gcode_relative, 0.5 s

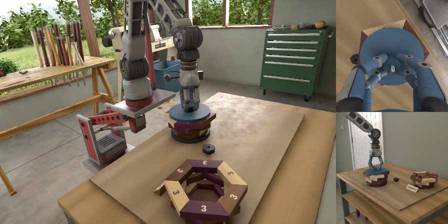R 740 -130 133, -2 -1 -100, -75 66 1, 17, tips 19 -16 145, 18 17 146, -18 17 146, -18 -17 145. Base. Camera 1175 -736 472, -61 67 -43, 76 64 -8

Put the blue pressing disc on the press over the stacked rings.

G91 G1 X-0.1 Y-0.7 Z0.7 A0.0 B0.0 C0.0 S32.9
M100 (thumb) 0.3 -23.9 6.4
M100 (index) -2.0 31.2 10.6
M100 (middle) -2.0 31.0 9.6
M100 (ring) -2.0 -32.0 10.3
